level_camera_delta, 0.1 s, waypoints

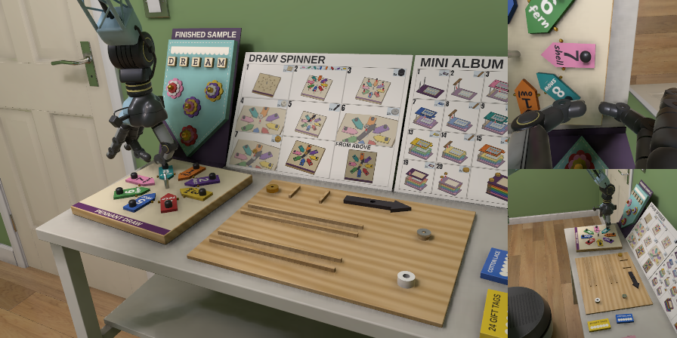R -291 454 1131, 0 100 2, -82 -1 57, 18, tips 0 -22 157, 30 122 159, 0 20 160, -30 122 159. Camera 495, -3 40 92, 100 8 0

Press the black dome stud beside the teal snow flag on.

R499519499502498507505t500495507i500503497m500499500r500503498
